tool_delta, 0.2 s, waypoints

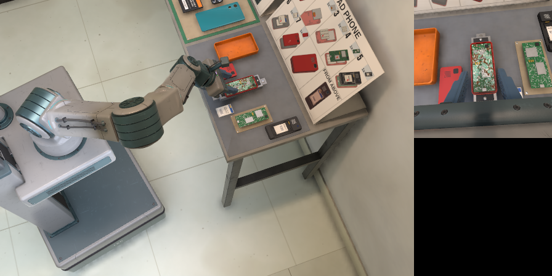R 94 1330 694, 63 75 22, 33 0 -94, 48. Base. Camera 1397, 1 93 36, 100 -1 0

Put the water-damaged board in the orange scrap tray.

R508499518 B500500500
